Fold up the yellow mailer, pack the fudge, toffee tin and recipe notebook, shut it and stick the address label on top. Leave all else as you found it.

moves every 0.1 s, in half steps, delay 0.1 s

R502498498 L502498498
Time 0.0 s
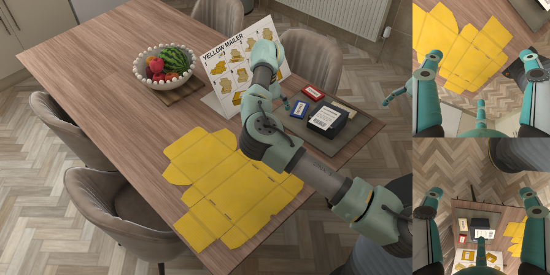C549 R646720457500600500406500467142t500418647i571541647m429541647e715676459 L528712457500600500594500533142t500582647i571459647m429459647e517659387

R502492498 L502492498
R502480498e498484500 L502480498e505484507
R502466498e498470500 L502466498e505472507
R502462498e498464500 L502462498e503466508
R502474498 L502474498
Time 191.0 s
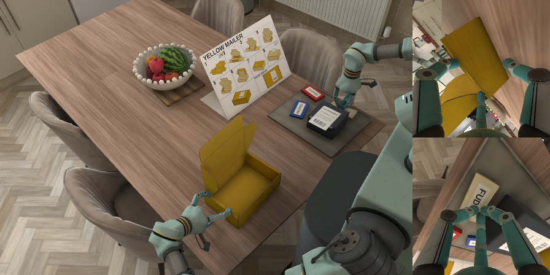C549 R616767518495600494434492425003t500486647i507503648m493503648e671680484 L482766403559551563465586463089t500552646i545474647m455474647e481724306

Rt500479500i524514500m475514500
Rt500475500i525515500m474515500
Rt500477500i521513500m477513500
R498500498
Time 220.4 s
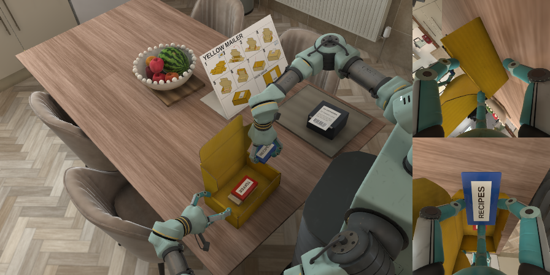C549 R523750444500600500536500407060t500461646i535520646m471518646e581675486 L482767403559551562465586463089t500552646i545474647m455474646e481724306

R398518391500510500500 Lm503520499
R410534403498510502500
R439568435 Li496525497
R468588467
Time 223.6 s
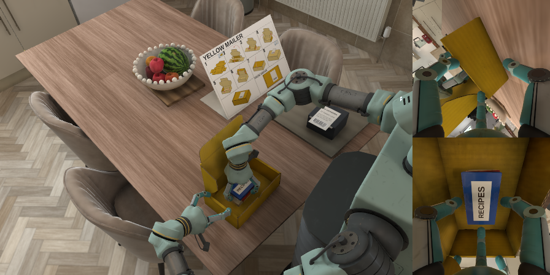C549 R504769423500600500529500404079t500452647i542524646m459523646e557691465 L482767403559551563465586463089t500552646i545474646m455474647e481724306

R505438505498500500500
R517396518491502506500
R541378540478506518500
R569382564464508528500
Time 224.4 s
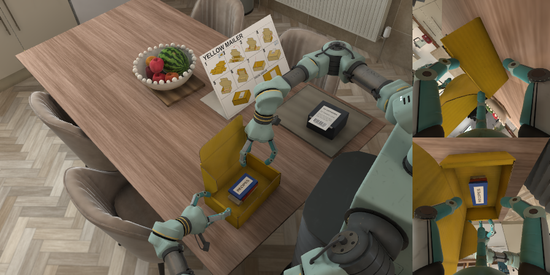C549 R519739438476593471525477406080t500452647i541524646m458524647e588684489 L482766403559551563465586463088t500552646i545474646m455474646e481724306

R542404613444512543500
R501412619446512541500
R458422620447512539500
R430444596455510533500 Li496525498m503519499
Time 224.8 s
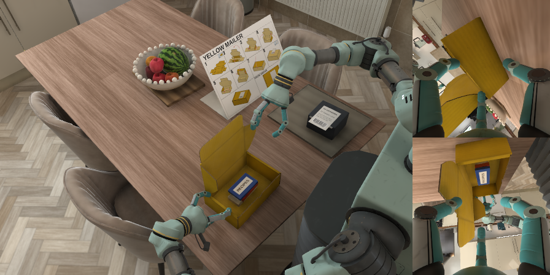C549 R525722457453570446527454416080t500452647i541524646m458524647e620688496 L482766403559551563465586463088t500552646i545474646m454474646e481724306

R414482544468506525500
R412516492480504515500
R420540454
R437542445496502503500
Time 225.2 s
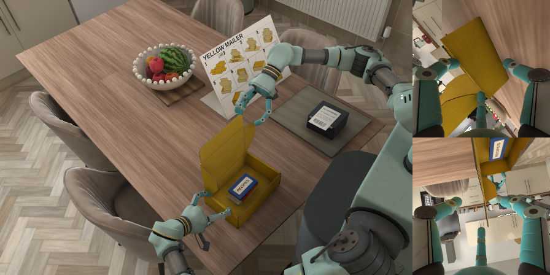C549 R511718463442551436532442425080t500452647i541524646m458524647e616695494 L482766403559551562465586463088t500552646i545474646m455474646e481724306

R462530462
hold
R495502495
hold
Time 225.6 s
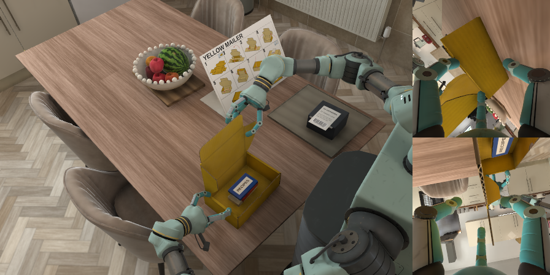C549 R504723457441550436532442425080t500452647i541524646m458524647e609700492 L482766403559551562465586463088t500552646i545474646m455474646e481724306

hold
R496498503512492512500 Lm503519499
R494498503522482525500
R493498505532474533500
R493498505534472535500
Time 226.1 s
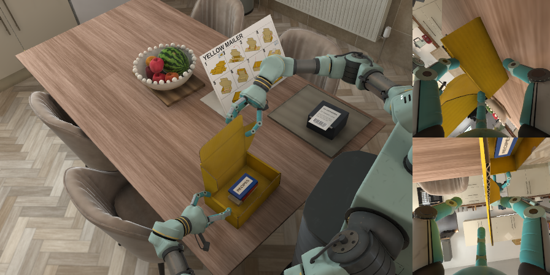C549 R504723458441550437539448423080t500452647i541524646m458524647e609700492 L482766403559551562465586463088t500552646i545474646m455474646e481724306

R493496505534474535500
R493496505534474535500
R498494498534472535500
R501492494534472535500 Lm503518499
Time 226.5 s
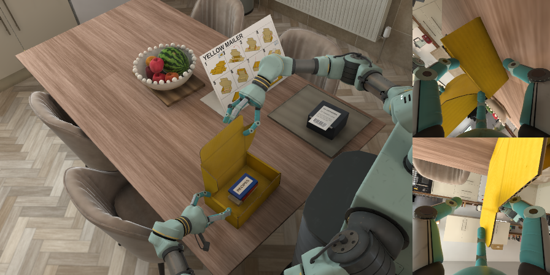C549 R503723459441550437560475424080t500452647i541524646m458524647e608700492 L482766403559551563465586463088t500552646i545474646m455474646e481724306

R506492487534472535500
R508496485534472537500
R509500482534472537500m501502499
R509506480534472537500i499494500m502504499
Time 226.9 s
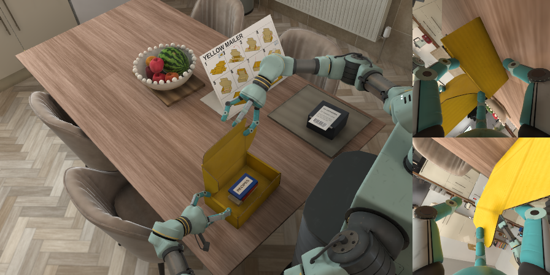C549 R504722457441550437574503433082t500452647i541530646m457521647e608701492 L482766403559551563465586463088t500552646i545474646m455474646e481724306

R511516480532474533500i501490500
R511526480529476528500i502489501 Lm503518499
R512534486524488510500i504488501 Li495524497
R513538492521500491500i505489501
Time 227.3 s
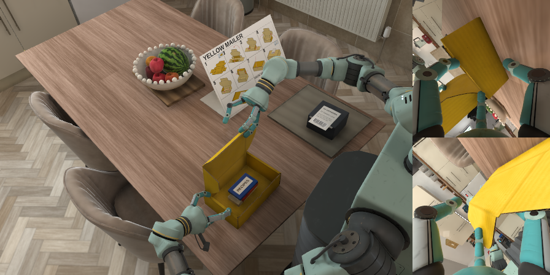C549 R506723453441550437580529448080t500452647i537529646m455519646e610702492 L482766403559551563465586463088t500552646i545474647m455474646e481724306

R512542496517510479500m505507501
R508544501515516477500i507494500m507506501
R507548503512522486500i506496500m510505501 Li496524498
R505548505512526496500i505498500m512505501
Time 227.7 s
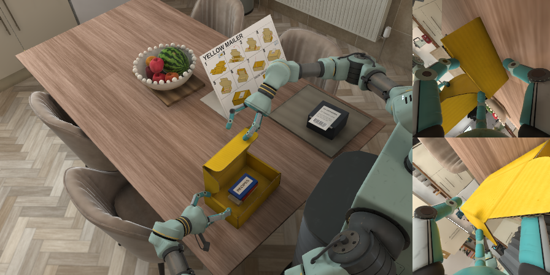C549 R508729453443560444581528448082t500452647i540520647m452524646e611700492 L482766403559551563465586463088t500552646i545474646m455474646e481724306

R503536506508522501500i504499500m513503500
Rm513502500
Ri503500500m513500500
hold
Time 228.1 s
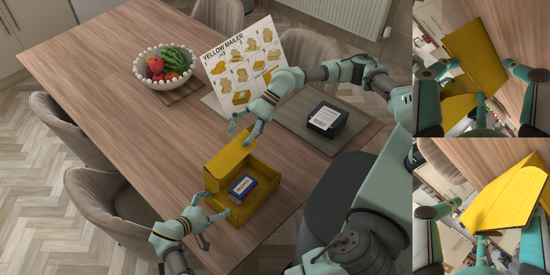C549 R509734453438563454575530440082t500452647i543519647m455528647e614702492 L482766403559551563465586463088t500552646i545474646m455474646e481724306

Ri502501499m512498499
hold
Ri500502500m511498499
Ri498503500m511497499
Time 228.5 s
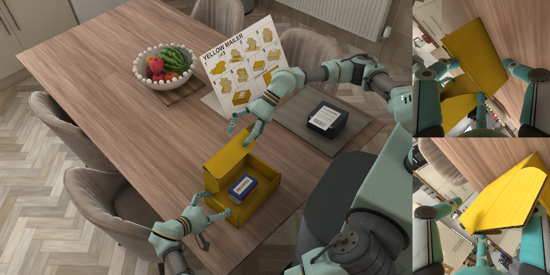C549 R509735454437563454574530440082t500452647i545520646m458527647e614702492 L482766403559551563465586463088t500552646i545474646m455474646e481724306

Ri497503500
Ri497502500m510497499
hold
Rm509497499
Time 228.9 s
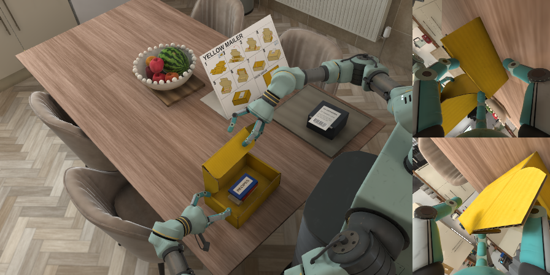C549 R509735454437563454574530440080t500452647i543524646m459525647e614702492 L482766403559551563465586463088t500552646i545474646m455474646e481724306

hold
hold
R498488498497490494500m508498499
R498468498493482491500
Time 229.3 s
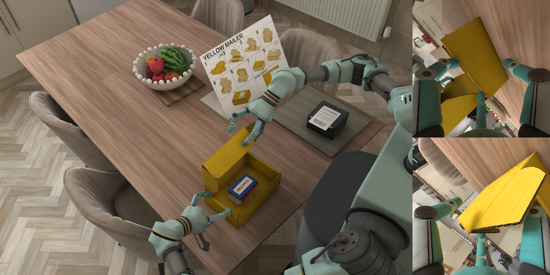C549 R509735454437563454574530440079t500452647i542524646m460524646e614702492 L482766403559551563465586463088t500552646i545474646m455474646e481724306

R504446512478492489500
R513432530466512489500m505499500
R524426549454534489500m503499500
R527428558448546490500m499500500
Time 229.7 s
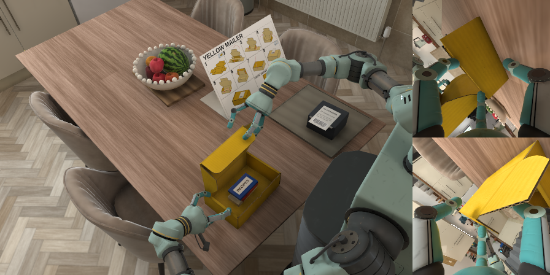C549 R510727455443561445578520440076t500452647i542524646m465523646e613699493 L482767403559551563465586463089t500552646i546474646m455474646e481724306

R525450567447554488500m494501500
R516474576451558485500m493501500
R509498584455560483500m494501501 Li495525498
R505514586456562481500
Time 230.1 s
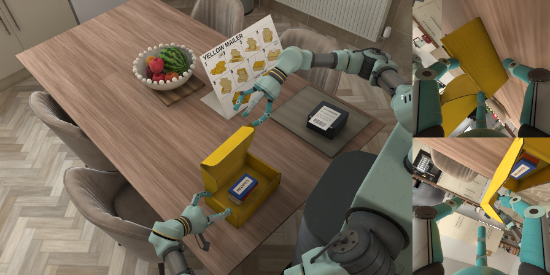C549 R513718467430549448556493418078t500452647i542524646m462523646e624698494 L482767403559551563465586463089t500552646i545474646m455474646e481724306

R504532578457562484500
R502550566457564486500
R501572546460564492500
R500586528461562498500
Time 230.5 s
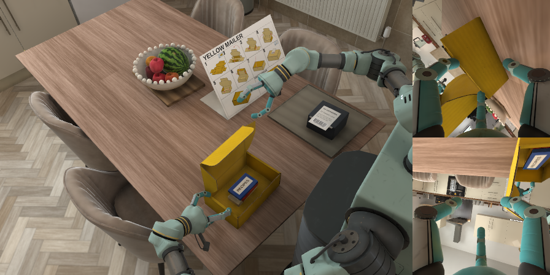C549 R514722481418545464521465409080t500452647i542524646m458524647e631700493 L482767403559551563465586463089t500552646i545474646m455474646e481724306

R500592514464560502500e527550480
R500590510466556503500e520572471
R499566504474542502500e511570470
R498536502
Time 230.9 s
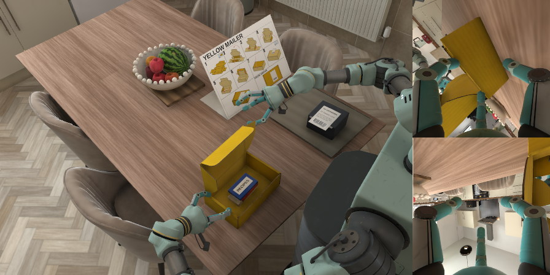C549 R514738486410541486488446417080t500452647i542524646m458524647e637708490 L482767403559551562465586463089t500552646i545474646m455474646e481724306

hold
hold
hold
Lm502519499
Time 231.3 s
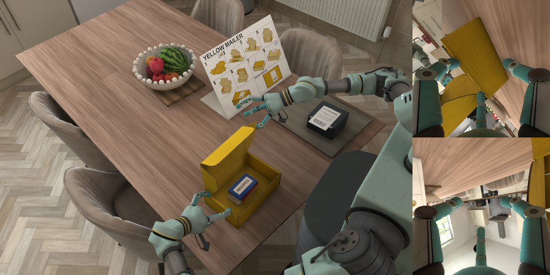C549 R514742487408539493481440422080t500452647i542524646m458524647e637714487 L482767403559551562465586463089t500552646i545474647m455474646e481724306

Li494524498
R498498498
R495498497
hold
R497498496
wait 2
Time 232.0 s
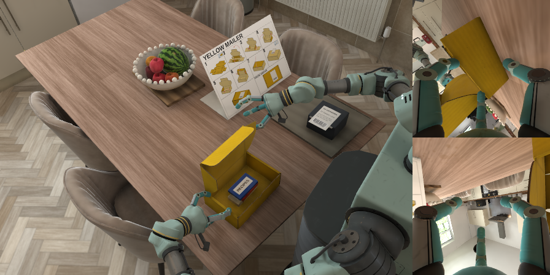C549 R513742487408540493481441422080t500452647i542524646m458524647e637714487 L482767403559551562465586463089t500552646i545474647m455474646e481724306

hold
R515498481500500502500
R531498465503500504500
R541498451505500505500
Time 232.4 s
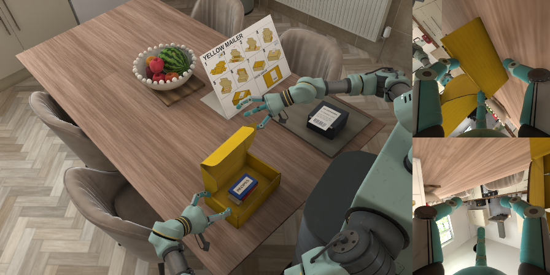C549 R515742485408539492481441422079t500452647i541523646m458524647e638715487 L482767403559551562465586463089t500552646i545474647m455474646e481724306

R538496445505498505500
R531498440505494505500i501502501
R521496438505490503500e521504493
R505498443506478499500
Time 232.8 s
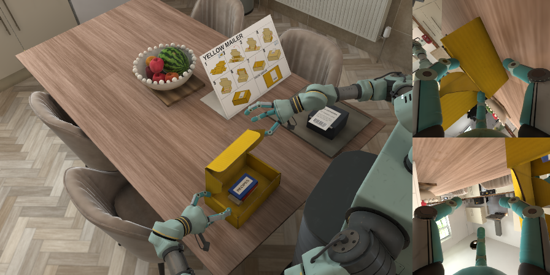C549 R521742476407536492484442420078t500452647i540522647m458524647e645718484 L482767403559551562465586463089t500552646i545474647m455474646e481724306

R492496451507466493500i502503500
R484494460509456491500i503503500
R478492465508454489500i503504499e448450532
R476490465508452489500e444484517
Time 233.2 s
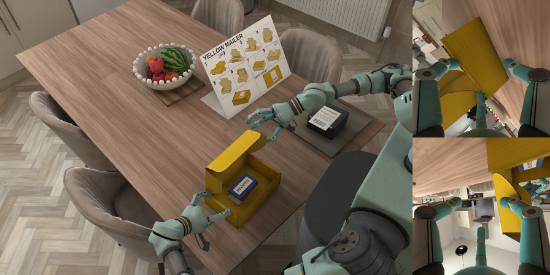C549 R521742468412540476499447415079t500452647i540523647m458524647e643711488 L482767403559551562465586463089t500552646i545474647m455474646e481724306

R471488458509446491500i503504499e431504509
R467484455509442493500
R464482453512440496500i504505500
R470482454514444498500
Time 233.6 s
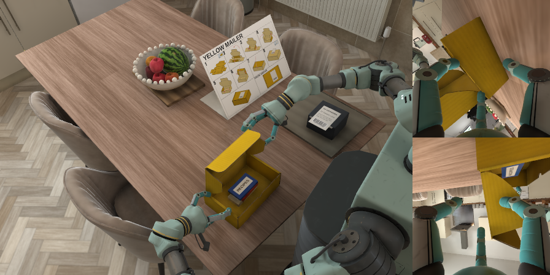C549 R516740461426547452523451416079t500452647i541523646m458524647e632708490 L482767403559551562465586463089t500552646i545474647m455474646e481724306

R489488457519460507500i503505501
R510496460525476516500i501504501
R524504462528486526500m501501500
R529510463531490528500i498502500
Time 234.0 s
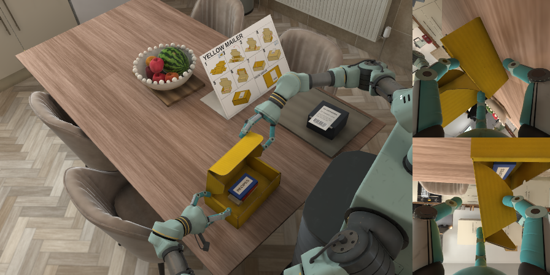C549 R515739454436550442545463419082t500452647i545526647m458522647e623708491 L482767403559551562465586463089t500552646i545474647m455474646e481724306

R527512465533490527500i497501500m501503500
R523514466530492526500i496500500m501504500 Li494525497
R516510475521494519500i496499500m501505500
Ri495499500m501506500
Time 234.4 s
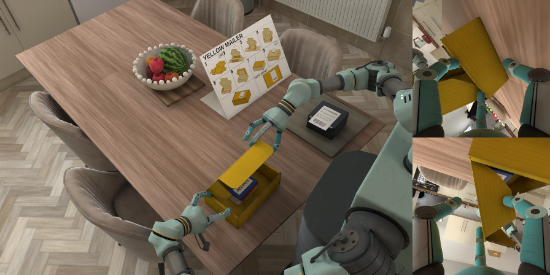C549 R520741449431549447553486417082t500452647i545527647m458521647e629709491 L482767403559551562465586463089t500552646i545474646m455474646e481724306

Ri495498500 Lm502519499
Ri494498500m500507500
R499500496
Ri494498500m500507500
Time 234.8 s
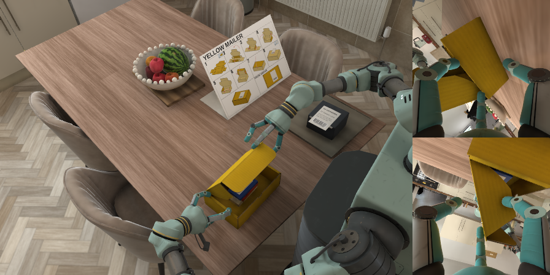C549 R521741448430549448555489417080t500452647i543526647m459522647e631709490 L482767403559551562465586463088t500552646i545474646m455474646e481724306

Ri495498499
Ri495497499
Rm499506499
R501502494502500502500
R508510487514498510500m499506500
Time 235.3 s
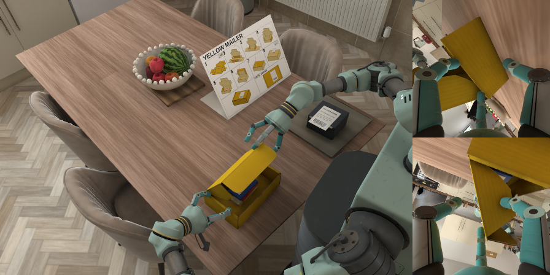C549 R521741448430549448555489417079t500452647i541524646m459524646e631709490 L482767403559551562465586463088t500552646i545474646m455474646e481724306

R517518477525494518500
R522526470532492525500i498499500 Li494524497
R521526468534492525500
R518516473528490510500
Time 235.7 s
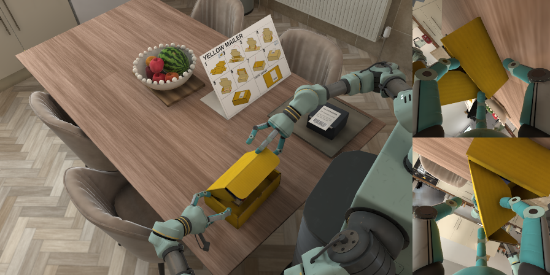C549 R523744445427549451557503418080t500452647i540523646m458525646e634710490 L482766403559551562465586463088t500552646i545474646m455474646e481724306

R515502479521486493500i498500501
R510488486514484475500m501503500 Li494524498
R509480491512484464500
R509476493510484458500i498501500
